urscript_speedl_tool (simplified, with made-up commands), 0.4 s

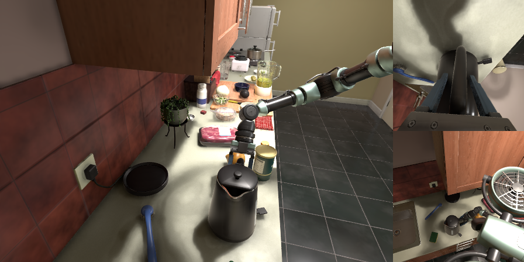R 150 546 580, -17 78 -60, 96 0 -27, 54. Camera 1565, 1 51 86, 100 -2 0

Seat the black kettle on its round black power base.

speedl(in_tool([0.000, 0.000, 0.001, 0.00, 0.00, 0.00]), a=5)
rq_move(255)
